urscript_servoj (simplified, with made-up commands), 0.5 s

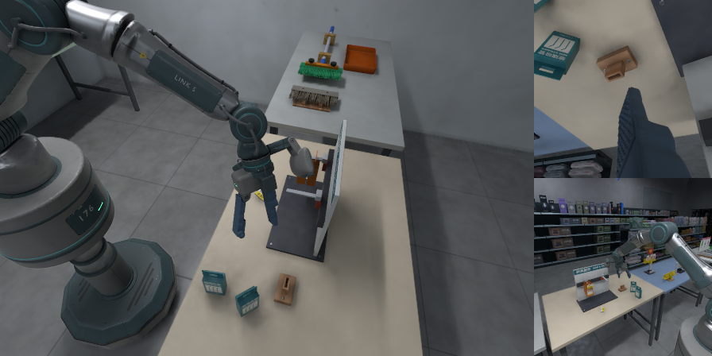R joints -4 44 80 -28 43 71, 749 -35 208, 29 -30 -91, 75 66 2, 75. Torso joints 219. Base. Camera 784 -407 761, -9 67 -73, 98 17 4
servoj([-0.0631, 0.7652, 1.3940, -0.4915, 0.7504, 1.2459])
rq_move(42)
set_torso([0.219])
set_base([0.000, 0.000, 0.0000])

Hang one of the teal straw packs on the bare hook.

servoj([-0.0301, 0.7894, 1.4278, -0.5653, 0.8580, 1.6246])
set_base([0.000, 0.000, 0.0001])
